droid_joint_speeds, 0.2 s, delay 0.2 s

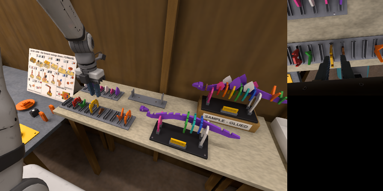R joints -26 27 114 -1 40 26, 489 209 101, -1 -1 -100, 0 -100 1, 22. Torso joints 505. Base. Camera 109 -178 471, 74 29 -61, 37 -93 1

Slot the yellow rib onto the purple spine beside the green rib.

[-0.01, 0.01, 0.00, 0.00, -0.03, 0.01, 0.80, 0.000, 0.000, 0.000, 0.00]
